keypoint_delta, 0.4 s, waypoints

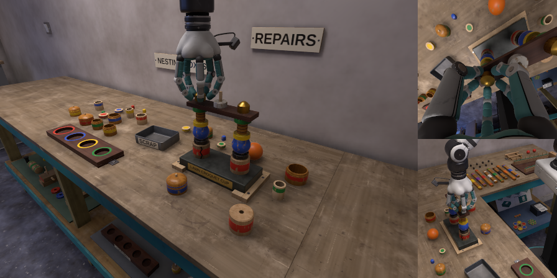R -25 165 586, 0 100 0, -52 0 -85, 35, tips 0 -26 146, 24 -8 147, 15 20 146, -15 21 147, -24 -8 146. Base. Camera 387, 0 45 89, 100 1 0

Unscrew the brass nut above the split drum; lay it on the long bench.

R502500499492500493504500510t500505500i495502500m498497500r503494500l505501500 B500500500
